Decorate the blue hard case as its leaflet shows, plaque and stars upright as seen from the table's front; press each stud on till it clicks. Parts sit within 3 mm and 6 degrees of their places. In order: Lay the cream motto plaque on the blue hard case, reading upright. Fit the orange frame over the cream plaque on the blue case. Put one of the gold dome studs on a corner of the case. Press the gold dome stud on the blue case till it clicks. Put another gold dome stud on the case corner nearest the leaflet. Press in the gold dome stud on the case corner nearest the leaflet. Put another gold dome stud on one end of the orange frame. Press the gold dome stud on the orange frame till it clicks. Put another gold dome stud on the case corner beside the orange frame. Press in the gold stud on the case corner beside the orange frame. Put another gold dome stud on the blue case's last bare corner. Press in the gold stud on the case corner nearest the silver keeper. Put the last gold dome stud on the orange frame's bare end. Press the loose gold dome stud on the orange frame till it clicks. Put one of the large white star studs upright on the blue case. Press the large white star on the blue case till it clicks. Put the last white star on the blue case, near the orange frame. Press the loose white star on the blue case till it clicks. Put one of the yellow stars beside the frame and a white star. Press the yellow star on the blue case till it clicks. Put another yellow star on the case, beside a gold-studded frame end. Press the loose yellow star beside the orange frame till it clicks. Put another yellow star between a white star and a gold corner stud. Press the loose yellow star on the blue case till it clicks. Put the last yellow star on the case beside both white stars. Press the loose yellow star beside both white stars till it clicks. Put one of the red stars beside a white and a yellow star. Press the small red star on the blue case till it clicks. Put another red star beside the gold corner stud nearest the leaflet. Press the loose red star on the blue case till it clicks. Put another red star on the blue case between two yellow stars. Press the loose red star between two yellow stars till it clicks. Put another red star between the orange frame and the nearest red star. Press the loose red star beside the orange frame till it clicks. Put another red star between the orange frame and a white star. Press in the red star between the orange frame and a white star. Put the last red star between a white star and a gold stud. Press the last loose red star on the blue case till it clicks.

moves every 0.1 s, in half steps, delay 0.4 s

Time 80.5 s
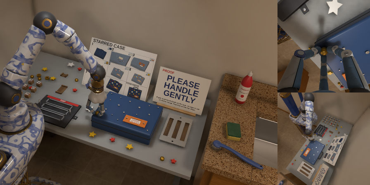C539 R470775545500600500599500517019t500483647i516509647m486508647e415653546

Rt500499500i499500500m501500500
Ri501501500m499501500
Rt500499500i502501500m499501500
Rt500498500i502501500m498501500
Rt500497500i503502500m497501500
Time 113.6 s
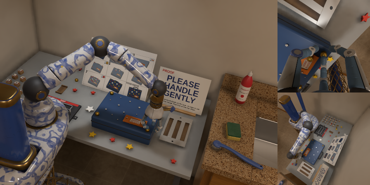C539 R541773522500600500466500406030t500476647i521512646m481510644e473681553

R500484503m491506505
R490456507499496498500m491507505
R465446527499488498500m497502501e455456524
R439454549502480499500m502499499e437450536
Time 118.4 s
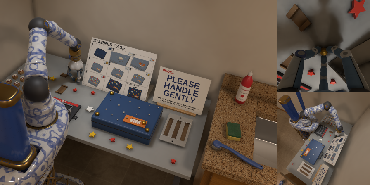C539 R428796641500600500600500500019t500483647i515508647m484509647e395682588

R508402494500494500500
R516406488498494501500
R527422479498494501500e505456471
R546452465
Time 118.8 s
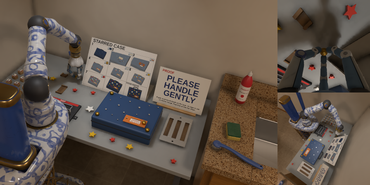C539 R429788642500600501600500501019t500484647i514508647m483509647e395678586

R562478453497494500500
R584490439497492500500
R598492428500490500500
R606492422500490500500
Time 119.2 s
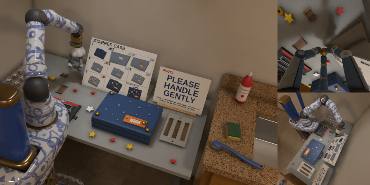C539 R433769638500600501600500505018t500484647i514508647m483509647e395666579

R609492422500490500500
R609494425500488500500
R612494425499488498500e562496489
R612492430499490498500e561504491
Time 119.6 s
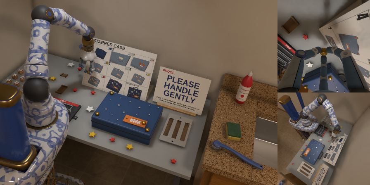C539 R453767623500600501599500512019t500484647i514508647m483509647e404660575

R612494433499490498500
R615494430500488500500
R616492432500488500500
R616494435499488498500
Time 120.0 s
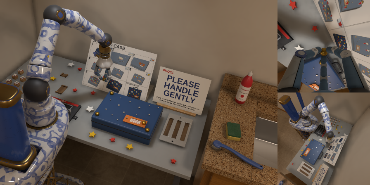C539 R477766606500600501598500520019t500484647i514508647m483509647e419656571

R617494439499488498500
R618494441500490500500
R618494441502492499500
R619494442502492499500
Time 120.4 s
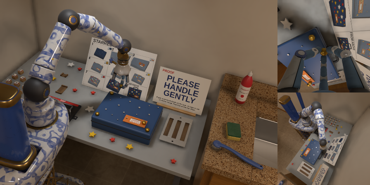C539 R502764591499600500596501529019t500484647i514508647m483509647e435659567

R615496446502492499500e578558471
R602498453500492497500
R587506462500494497500
R562526476502496499500t500503499i497497499m504498498
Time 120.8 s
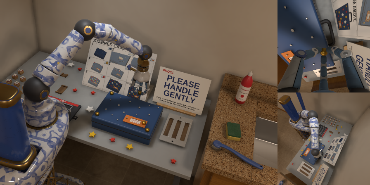C539 R529763577499600500593501536019t500484647i514508647m483509647e454667562

R539546485
R518548494
R504538499
R500520503
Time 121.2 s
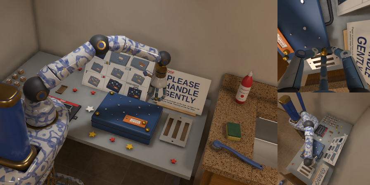C539 R550764567499600499591501541018t500484647i514508647m483509647e471680555

hold
hold
hold
R496500498
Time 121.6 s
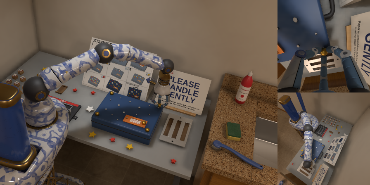C539 R553773566499600500591501542019t500484647i515508647m484509646e476689553

R492500496500498497500
R494502499
R497504500500500500500
R502506499i495498498m502497499
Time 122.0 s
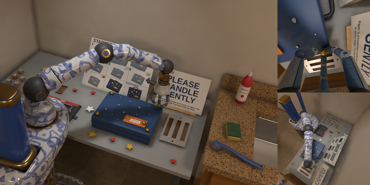C539 R553773566500600500591500542019t500484647i515508647m484509646e476689553

R500506500
R500506500
R500508500
hold
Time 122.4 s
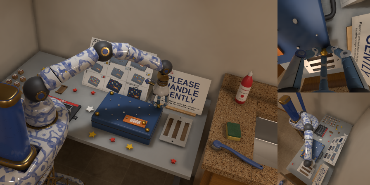C539 R552774566500600500591499542019t500484647i515508647m484509646e475687553

hold
hold
hold
Rt500502499i498499499m502499499
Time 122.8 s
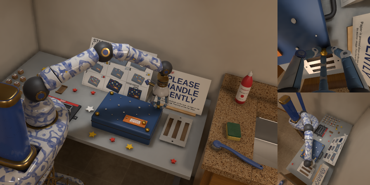C539 R552775566500600500591499542018t500484647i514508647m483509647e476688553

Rt500499500i499500500m500499500
Ri501500500m499500500
Rt500498500i501501500m498501500
Rt500498500i502501500m498502500
Rt500497500i502502500m497502500
Rt500494500i505503500m496503500
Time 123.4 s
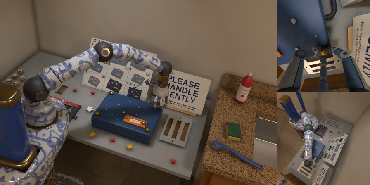C539 R552775566500600500591500542020t500483647i515509647m483509647e476688553

Rm498502500
hold
hold
hold
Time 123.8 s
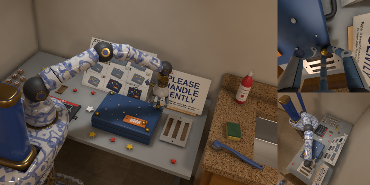C539 R552775566500600500591500542025t500480647i517510647m480510647e476688553

hold
R500492500t500501499i500500499
R500478500
R494474505
R482482513
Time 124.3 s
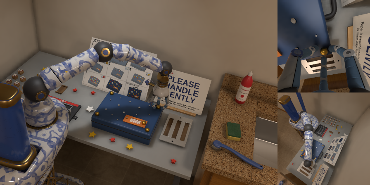C539 R552775566500600500591500542033t500475647i521512647m479512647e476688553

R478492517
R481502512
R488510507
R497514502
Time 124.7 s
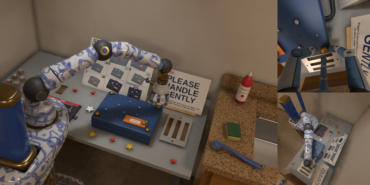C539 R551771567501600500591499542032t500476646i520512646m479512647e475686553

R502516499
R503518498
R502520499
hold
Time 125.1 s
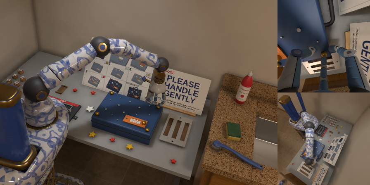C539 R548772569501600500591499542032t500476646i520512646m479512647e472683556

Rm496503504
Rm495504504
Rm494504505
R495500504t500496500i503501500m490506505
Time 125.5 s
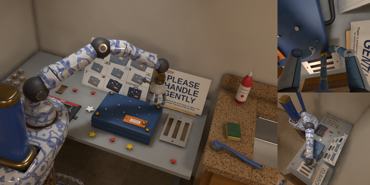C539 R549774568502600500591499542029t500476646i520512646m482510644e472684556

R492474506m489507505
R473460508500502503500t500497500m490507504
R441462515m498501500
R411474525500504500500m503498498e431432528
R387488530500506500500m504497498e416432531
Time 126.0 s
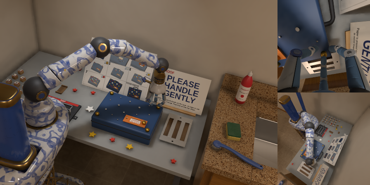C539 R548772569501600500591499542034t500475646i522512646m478512647e472684556

R374496533500508503500
R373502534500508503500
R373506534498508501500
R373508534498508501500
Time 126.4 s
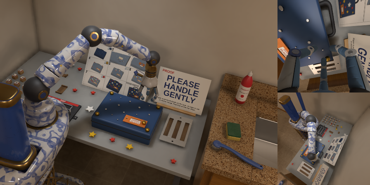C539 R533766573501600500592499540040t500473646i523513646m474515647e462672559

R371510535498508501500
R374512535498510501500
R375512537500510503500e424480510
R375512540500510503500
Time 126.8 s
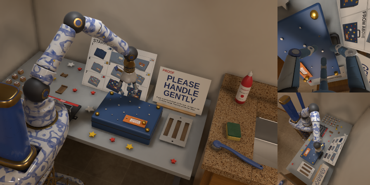C539 R505767581501600501594499534039t500473646i523513646m476514647e442659563

R376512541498510501500
R375512544498510501500
R377512546500510503500
R378512547500510503500
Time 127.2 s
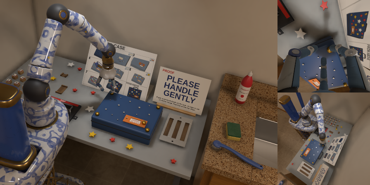C539 R477769589501600501596499527039t500473646i523513646m476514647e425652564

R381512548500510500500
R380512551500510500500
R383512554501510502500
R384512555501508502500e430524508
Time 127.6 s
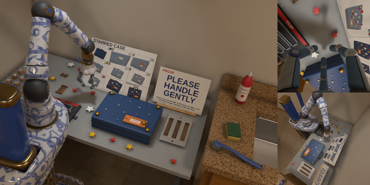C539 R450772599501600500598499519039t500473646i523513646m476514647e408650565

R381512555500508503500e428530507
R382514557501508502500
R385516557501508502500
R385518557501508502500
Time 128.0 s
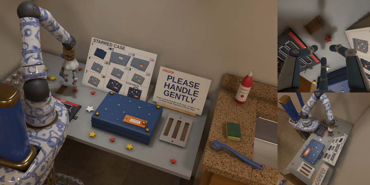C539 R423775611501600500599499512039t500473646i523513646m476514647e393652566

R389522556501508502500
R394528553501506502500
R409534546501504502500
R429540536501504502500
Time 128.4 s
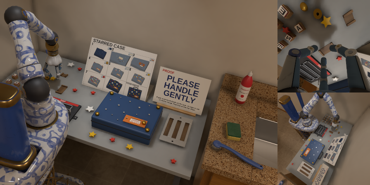C539 R397778624500600500600500505039t500473646i523513646m476514647e377660567

R455540524
R481536512
R498526504
hold
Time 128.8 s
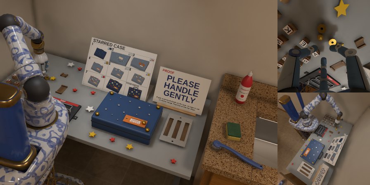C539 R375785635500600499600500501039t500473646i523513646m476514647e366672571

hold
hold
R501510504t500504500i496498500m505497499
R502520509
